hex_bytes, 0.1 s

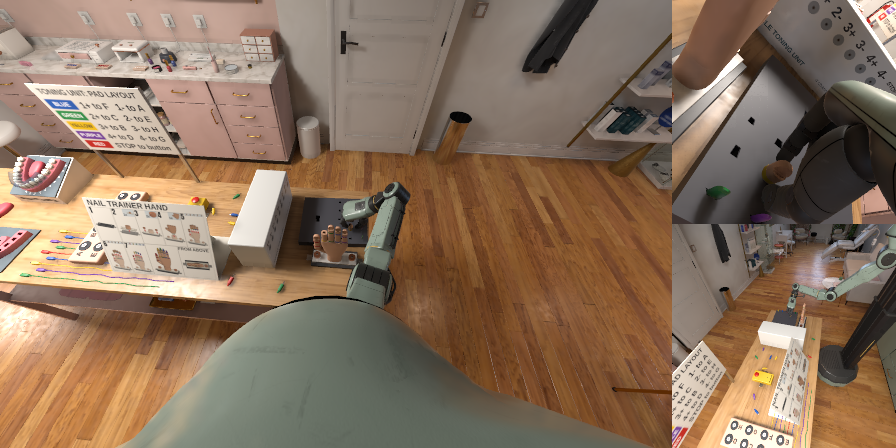R 64 819 566, -5 98 18, -99 -6 8, 13, tips 20 33 148, 21 77 150, 8 52 89, -14 49 80. Base. Head -6 55. Camera 1722, 0 82 57, 100 0 0

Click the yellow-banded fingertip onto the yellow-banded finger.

800800800800800800EDF8008008008027ED800800800800800800800800800800800800
